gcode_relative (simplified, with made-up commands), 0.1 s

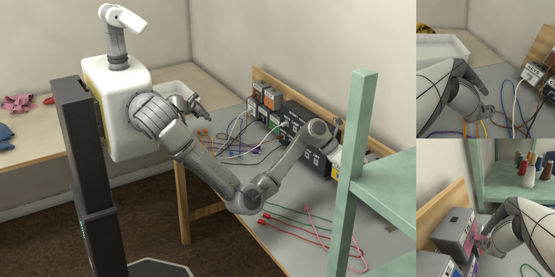R 729 -449 978, 62 -7 -78, -10 -100 1, 1, tips 17 38 134, 17 61 135, 7 48 67, -12 47 60. L 500 301 922, 68 -19 -71, -26 -97 0, 13, tips 15 -30 134, 16 -71 136, 7 -47 80, -11 -43 71. Base. Camera -281 -1371 1916, 36 78 -52, 89 -44 -4

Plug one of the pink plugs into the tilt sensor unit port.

T1 G91 G1 X0.5 Y0.7 Z-0.6 A0.0 B0.0 C0.0 S0.0
T1 M100 (thumb) 1.0 0.0 -1.0
T2 G91 G1 X-0.4 Y0.3 Z0.1 A0.0 B0.0 C0.0 S12.6
